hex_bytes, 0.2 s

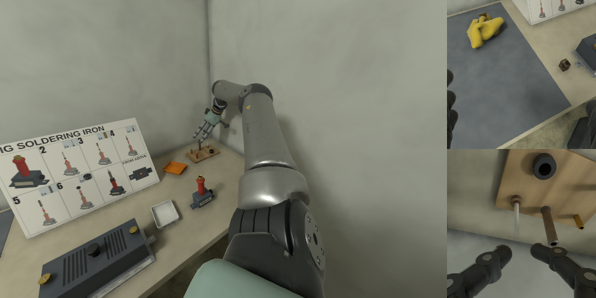R -91 397 835, -38 90 20, -45 1 -89, 18, tips 0 -19 145, 23 100 131, 0 17 147, -23 100 131. L -574 242 -122, -14 67 73, 99 4 16, 126, tips 0 76 145, 23 -74 147, 0 -74 147, -23 -74 147. Base. Head -67 31. Camera 510, 0 52 86, 100 0 0

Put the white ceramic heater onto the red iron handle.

85F7DD8EA800800800DC98008008008008008008008008008008008007FD7FE7FE800800800000800800800800800800800800800800800800800800800800800
